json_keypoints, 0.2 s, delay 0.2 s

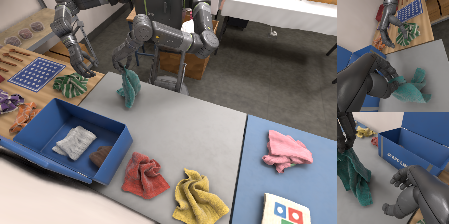R 503 -232 953, -11 47 -88, 95 29 4, 50, tips 15 14 124, 21 79 125, 4 80 125, -13 80 122, -28 82 109. L 501 -49 1004, 1 -3 -100, -31 95 -3, 3, tips 15 -40 123, 22 -58 125, 4 -58 125, -12 -53 122, -28 -55 109. Base. Camera 1020 290 1514, -53 -13 -84, -23 97 0
{"right": {"points": [515.7, -287.9, 1058.3, 469.2, -241.9, 951.7, 536.2, -221.2, 954.5], "thumb": [14.7, 14.4, 124.2], "index": [20.7, 79.4, 124.9], "middle": [4.3, 79.7, 125.2], "ring": [-12.8, 79.8, 121.9], "little": [-27.8, 82.2, 109.4]}, "left": {"points": [499.1, -46.0, 1123.7, 497.1, -38.3, 1003.4, 504.1, -59.9, 1004.1], "thumb": [15.3, -40.5, 122.7], "index": [22.0, -58.1, 125.4], "middle": [4.4, -58.3, 124.7], "ring": [-12.5, -53.2, 122.1], "little": [-27.8, -55.1, 109.4]}, "base": [0.0, 0.0, 0.000]}

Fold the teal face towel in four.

{"right": {"points": [514.8, -283.3, 1061.6, 469.5, -226.1, 960.0, 538.2, -211.5, 961.9], "thumb": [14.9, 14.1, 124.2], "middle": [4.3, 79.5, 125.2], "ring": [-12.9, 79.6, 121.8], "little": [-27.8, 82.1, 109.4]}, "left": {"points": [507.1, -28.8, 1150.5, 505.0, -24.0, 1030.2, 513.3, -42.2, 1031.0], "thumb": [17.3, -55.3, 116.7], "index": [20.5, -47.8, 121.7], "middle": [4.6, -53.3, 122.6], "ring": [-12.5, -53.0, 122.1], "little": [-27.8, -54.1, 109.4]}, "base": [0.1, 0.0, 0.000]}
